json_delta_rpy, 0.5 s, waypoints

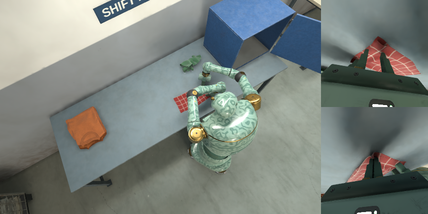R 519 -135 21, -31 36 -88, -74 -67 -1, 2. L 425 -131 27, 36 23 -91, -50 86 2, 34. Base. Camera -107 479 1547, 39 -9 -92, -47 -87 -11

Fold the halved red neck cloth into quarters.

{"right": {"position": {"x": -5.8, "y": 1.7, "z": -0.6}, "rotation": {"roll": 0.0, "pitch": 0.1, "yaw": 0.0}, "grip": 0.00}, "left": {"position": {"x": 3.8, "y": -3.9, "z": -8.5}, "rotation": {"roll": 0.3, "pitch": 0.0, "yaw": 0.8}}, "base": {"forward": 0.0, "left": 0.1, "turn_left": 0.0}}
